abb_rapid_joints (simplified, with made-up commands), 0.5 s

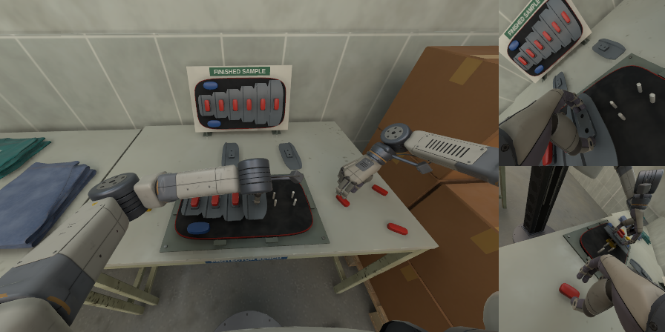R joints 98 68 -114 83 133 -80 -103, 470 -386 57, 0 0 -100, -31 95 0, 36, tips 15 21 125, 24 72 125, 6 73 126, -10 40 66, -22 39 60. L joints 69 12 -79 112 35 -103 86, 476 -52 80, 0 0 -100, -100 2 0, 55, tips 15 -10 124, 24 -80 125, 6 -80 125, -11 -43 56, -22 -42 51. Torso joints 623. Base. Head -4 44. Camera 132 -6 538, 72 -5 -69, -7 -100 0
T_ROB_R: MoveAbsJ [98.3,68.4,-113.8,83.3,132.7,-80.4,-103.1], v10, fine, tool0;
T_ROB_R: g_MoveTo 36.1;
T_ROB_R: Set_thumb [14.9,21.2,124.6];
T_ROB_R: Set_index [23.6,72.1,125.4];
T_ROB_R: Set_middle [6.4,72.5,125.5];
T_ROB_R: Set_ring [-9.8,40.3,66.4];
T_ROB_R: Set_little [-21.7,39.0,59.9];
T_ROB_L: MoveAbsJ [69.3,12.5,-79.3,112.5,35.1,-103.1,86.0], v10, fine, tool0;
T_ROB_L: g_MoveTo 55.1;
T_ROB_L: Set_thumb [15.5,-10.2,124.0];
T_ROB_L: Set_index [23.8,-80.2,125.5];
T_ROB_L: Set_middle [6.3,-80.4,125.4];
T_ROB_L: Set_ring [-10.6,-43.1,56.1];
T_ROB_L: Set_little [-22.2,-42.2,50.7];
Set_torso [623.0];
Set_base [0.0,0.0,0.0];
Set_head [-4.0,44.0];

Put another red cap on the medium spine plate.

T_ROB_R: MoveAbsJ [98.3,68.4,-113.8,83.4,132.6,-80.3,-103.0], v10, fine, tool0;
T_ROB_R: g_MoveTo 36.0;
T_ROB_R: Set_thumb [15.0,20.9,124.6];
T_ROB_R: Set_index [23.6,72.4,125.7];
T_ROB_R: Set_middle [6.4,72.7,125.6];
T_ROB_R: Set_ring [-9.8,40.3,66.5];
T_ROB_R: Set_little [-21.5,39.0,60.0];
T_ROB_L: MoveAbsJ [68.7,12.6,-79.8,112.0,34.3,-102.3,85.9], v10, fine, tool0;
T_ROB_L: g_MoveTo 40.1;
T_ROB_L: Set_thumb [16.5,-25.5,122.3];
T_ROB_L: Set_index [23.5,-72.8,125.1];
T_ROB_L: Set_middle [6.1,-73.1,124.0];
T_ROB_L: Set_ring [-10.8,-43.3,56.1];
T_ROB_L: Set_little [-21.7,-41.8,51.1];
Set_base [0.0,0.2,0.0];
Set_head [-3.9,44.0];
